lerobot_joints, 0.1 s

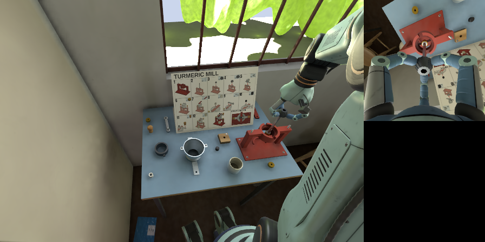R joints 47 9 104 9 59 -78, 297 -320 225, 0 -1 -100, 90 44 0, 32, tips 0 -25 132, 21 11 131, -21 12 132. Torso joints 192. Base. Camera 49 183 676, 60 -23 -77, -35 -94 0
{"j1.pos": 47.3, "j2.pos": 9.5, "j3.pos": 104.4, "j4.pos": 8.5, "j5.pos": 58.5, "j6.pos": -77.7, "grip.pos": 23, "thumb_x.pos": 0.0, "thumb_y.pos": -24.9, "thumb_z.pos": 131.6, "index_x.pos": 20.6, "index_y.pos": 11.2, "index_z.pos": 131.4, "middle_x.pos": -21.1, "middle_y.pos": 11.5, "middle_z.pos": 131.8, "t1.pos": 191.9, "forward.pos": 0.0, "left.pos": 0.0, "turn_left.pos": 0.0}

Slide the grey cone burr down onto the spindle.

{"j1.pos": 47.3, "j2.pos": 9.8, "j3.pos": 104.9, "j4.pos": 8.6, "j5.pos": 57.8, "j6.pos": -77.7, "grip.pos": 12, "thumb_x.pos": 0.0, "thumb_y.pos": -20.6, "thumb_z.pos": 129.7, "index_x.pos": 13.6, "index_y.pos": 8.5, "index_z.pos": 127.7, "middle_x.pos": -14.1, "middle_y.pos": 7.0, "middle_z.pos": 127.9, "t1.pos": 191.9, "forward.pos": -0.2, "left.pos": 0.0, "turn_left.pos": 0.0}
